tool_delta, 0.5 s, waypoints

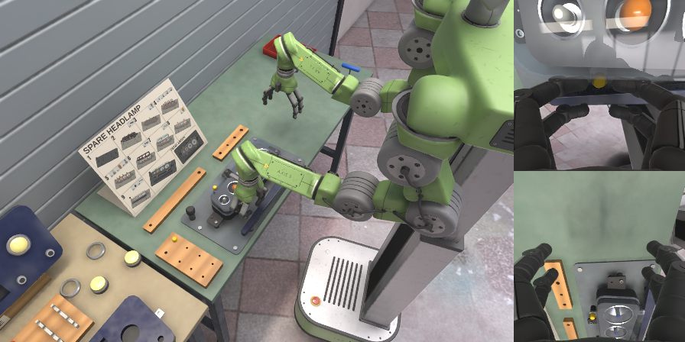R 100 961 1055, -1 100 -1, 83 0 -56, 114, tips 19 -65 147, 18 65 147, -18 65 147, -18 -65 146. L -21 1035 653, 0 100 0, 60 0 80, 24, tips 19 20 130, 18 -20 130, -18 -20 130, -18 20 130. Base. Camera 1094, 0 79 61, 100 0 0

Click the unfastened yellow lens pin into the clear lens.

R500500500500500500501t500499500i500500500m500500500r500500500 L500500493500500500498t500497500i500503500m500502500r500498500 B500500500
